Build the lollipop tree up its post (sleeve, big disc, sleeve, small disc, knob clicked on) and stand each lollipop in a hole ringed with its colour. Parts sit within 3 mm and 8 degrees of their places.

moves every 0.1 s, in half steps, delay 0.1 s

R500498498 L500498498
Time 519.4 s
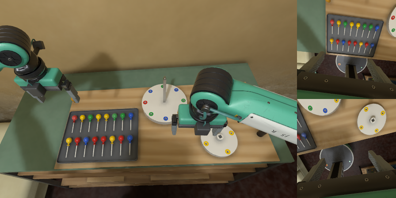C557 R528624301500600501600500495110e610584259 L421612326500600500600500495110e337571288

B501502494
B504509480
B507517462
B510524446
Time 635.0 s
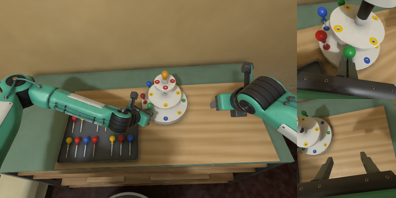C557 R559632329499589545600499502070e604571224 L493673348548568556580492441002e378613338

L499510498
L499508498
L498508497
L496506497
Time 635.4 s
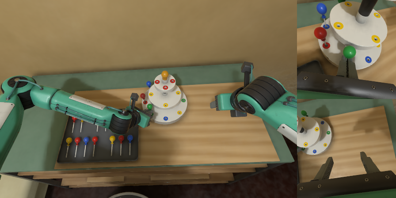C557 R559632329499589545600499502070e604571224 L493675348548568556581492441002e378615338

L497504499
hold
L499498498
hold
hold
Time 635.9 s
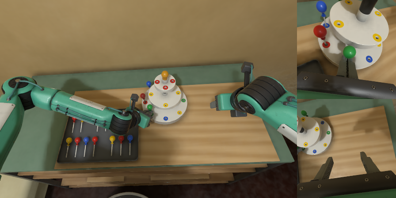C557 R559632329499589545600499502070e604571224 L493676348548568556581492441002e378616338

L497498499501500497512
hold
hold
hold
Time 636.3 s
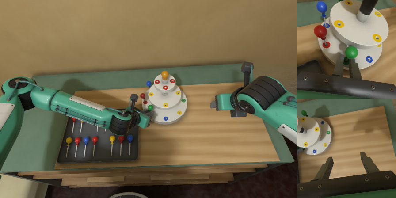C557 R559632329499589545600499502070e604571224 L493676348548567557580492441014e378616337

L497496495
L484484479e491488500
L468474463498500501500e481482499
L451474461490494508500e470474500
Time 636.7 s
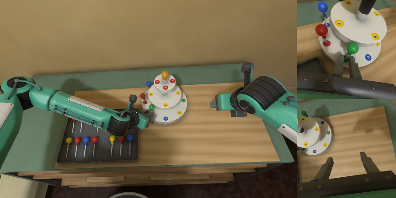C557 R559632330499589545600499502070e604571224 L491674346548567557580492441014e377615337

L440482469480488513500e470466500
L438490484473486517500e474466498
L442498494469486517506e473470497
L443502497469484517500e473476497
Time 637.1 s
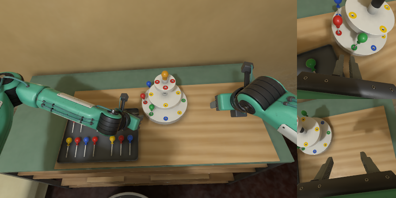C557 R559632329499589545600499502070e604571224 L479671341537579549585492449014e371609337

L443502497469484517500e477476496
L444502494468484516500
L445500496468484516500
L445500496467486514500
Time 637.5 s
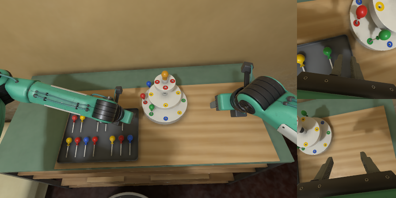C557 R559632329499589545600499502070e604571224 L468672340522592533592492461020e366604336

L444500494467486514506
L444498494467484514500
L446498493467486511500
L447498495467486511500e475494491
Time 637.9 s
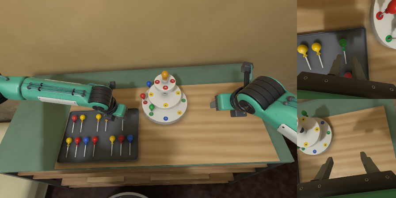C557 R559632329499589545600499502070e604571224 L457672340510599512596494472026e360603335

L446498493465486510500
L447496495465486510500
L446496493466486509507
L449496494465486508500
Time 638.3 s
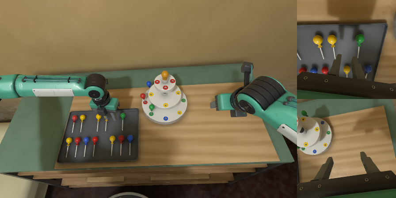C557 R559632329499589545600499502070e604571224 L446672339503599488599495483027e354602332

L450494493464486506504
L450496493466488505500
L450498493466488505500
L453504494466488505500
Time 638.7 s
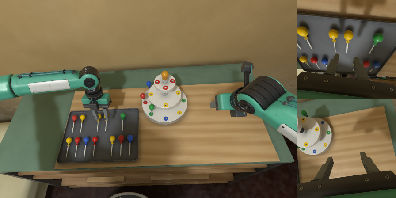C557 R559632329499589545600499502070e604571224 L435671338500593464600497494038e348604330

L458512494470488503500e486512492
L468526495478492501500
L477534496484494500500
L489526497
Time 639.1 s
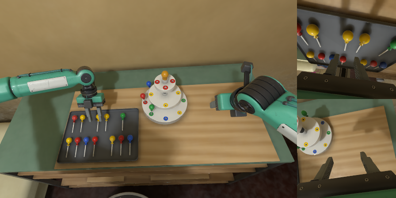C557 R559632330499589545600499502070e604571224 L428675338502584446600498501038e344607328

L496510497
hold
hold
hold
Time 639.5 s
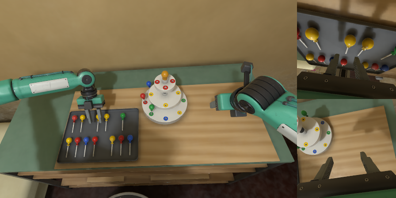C557 R559632329499589545600499502070e604571224 L427678337503583444600498502038e344609327

hold
L500498500
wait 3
L501514497499500503486
L500530496499500503476
L498536497
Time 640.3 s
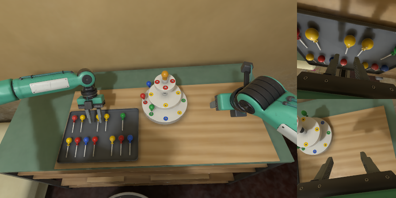C557 R559632329499589545600499502070e604571224 L427678338502583445600499502038e345610328

L497530499
L499520498
L499510498
L499502498
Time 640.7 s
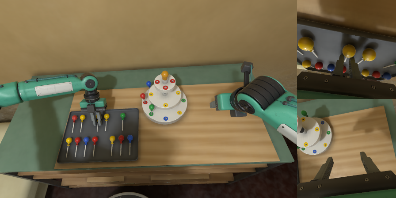C557 R559632330499589545600499502070e604571224 L427685337501583444600500502014e346613328

hold
L499500498500498500495
hold
hold
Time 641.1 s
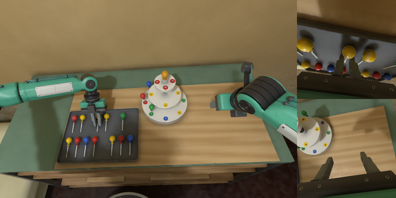C557 R559632329499589545600499502070e604571224 L427685337502583444600500503011e346613328

hold
L499500498500500500492
hold
L499496498
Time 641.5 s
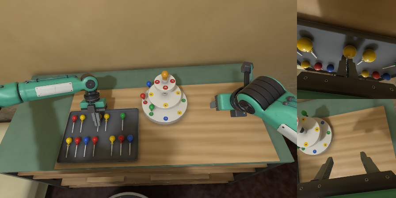C557 R559632329499589545600499502070e604571224 L427685337502583444600500503003e346613328

L501472497503502501500
L509446495507504501500
L536440491517508502500e519466514
L562452484526512502500e538468523
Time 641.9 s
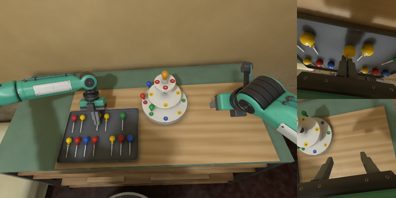C557 R559632330499589545600499502070e604571224 L428680337501584446600500502002e345611328

L565472485526512502500e546474525
L549488489521508500500
L524496494512504500500
L507498496
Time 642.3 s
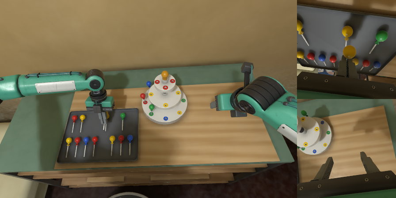C557 R559632329499589545600499502070e604571224 L440674335497592461600501494002e353605332

hold
hold
L515498494506502499500
L536498491516506500500
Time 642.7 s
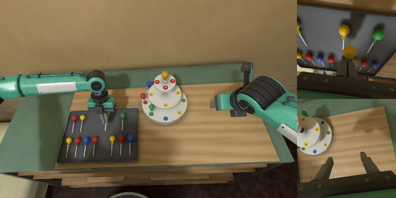C557 R559632329499589545600499503070e604571224 L441674334496593463600501494002e353605332

L559496488525512500500
L575496486532514500500
L582496487536514498500
L584496490537514497500e581480522
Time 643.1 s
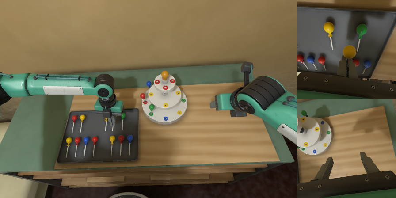C557 R559632329500589545600499502070e604571224 L452674332495597478599503487002e363603336

L586494494538514495500e586478519
L585492496538514495500
L584494499536514494500
L586490503536514494500
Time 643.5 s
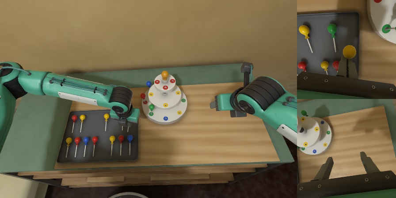C557 R559632329499590545600499502070e604572224 L469673331496600505598505478002e381599339

L585494505536514491500
L585492510536514491500e581488498
L586490514535514490500e586488494
L587490516535512490500e579490490
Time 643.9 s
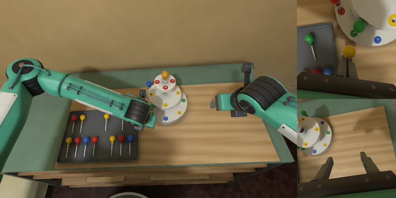C557 R559632329499589545600499502070e604572224 L488672332503595530595506470002e399597340

L586490519536512487500
L587492520536514487500
L585486526534514488500
L582492528533512486500e562502484
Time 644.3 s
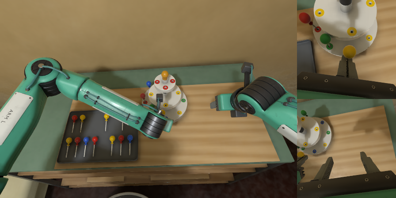C557 R559632329499589545600499502070e604572224 L507670335515584552593507463002e415596337

L576494533531510485500
L570498539527510487500
L550508545518508492500
L531510544510504494500
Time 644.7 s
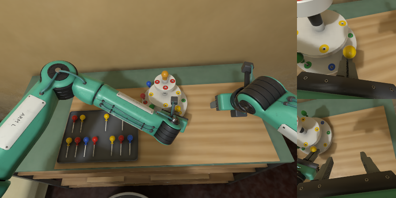C557 R559632329499589545600499502070e604571224 L523669342526569568590507458002e427597334

L512508530
hold
hold
hold
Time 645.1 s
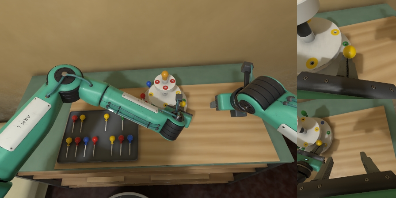C557 R559632330499589545600499502070e604571224 L528670348529565570590507456002e428600333

hold
hold
L495498498
L495498498e500496500
Le502494499
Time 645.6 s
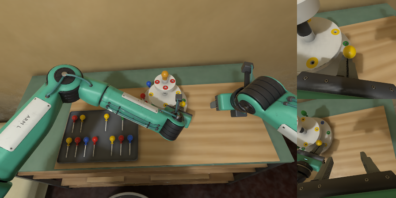C557 R559632329499589545600499502070e604571224 L528671348529565570590507456002e428600333

L497498499
hold
hold
L497500499
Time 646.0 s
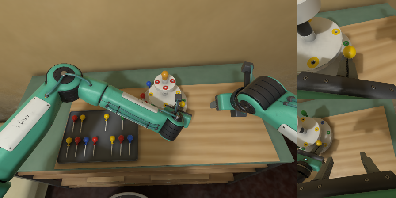C557 R559632329499589545600499502070e604571224 L528671348529565570590507456002e428599333

L498504497
L498508497
L498510497
L497510499
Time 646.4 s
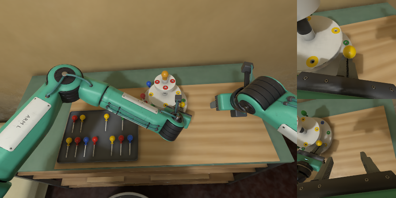C557 R559632329499589545600499502070e604571224 L528672348529565570590507457002e429600333

L497510499
L497510499
L497510499
L497508499
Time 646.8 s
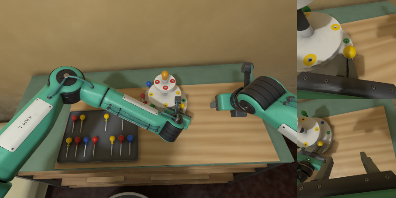C557 R559632329499589545600499502070e604571224 L528674348529565570590507456002e429602333

L496508497
L496508497
hold
hold
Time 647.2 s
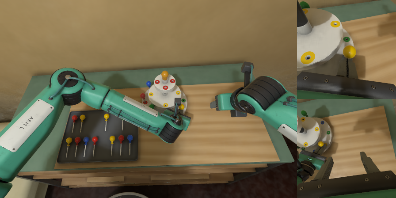C557 R559632329499589545600499502070e604571224 L527676348529565570590507456002e429603333

L497498499501500502512
hold
hold
L499498498
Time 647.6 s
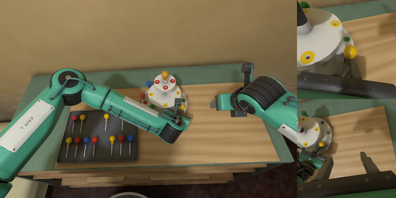C557 R559632329499589545600499502070e604571224 L527677348529565570590508457014e429603333

L497496495
L487484473e497486502
L471470452497500499500e490476506
Re501502502 L442472445487496505500e466476512
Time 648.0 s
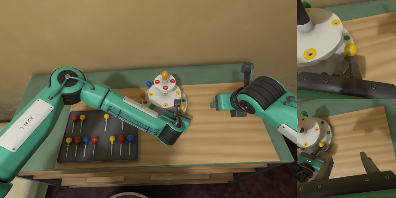C557 R559632330499589545600499503070e604571224 L526675345529565570590507456014e429602333

L414482452475492512500e444482519
Re500492504 L399492462467488514500e432482522
Re499500503 L397502468463488516506e428490519
Re499504503 L402502472463486516500e426494516
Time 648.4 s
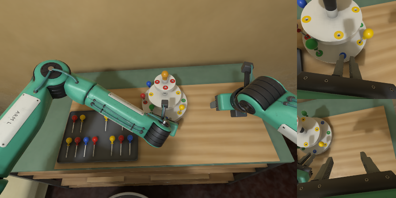C557 R559632329499589545600499502070e604571224 L511672336521576561591507459014e419597336

L402502472462486514500e423498513
L402500472461486512500
L401500470461488512500
L403500469460486511500
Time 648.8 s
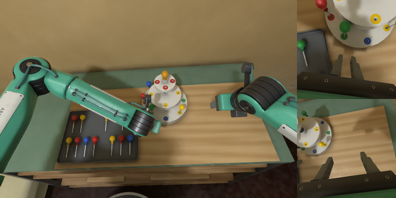C557 R559632329499589545600499502070e604571224 L489673330507593537594507467020e403596339

Re500500504 L403500469462486510506e413508500
L404500471461486508500e411508497
L406498470461486508500e409508493
L405498468460486506500e408514487
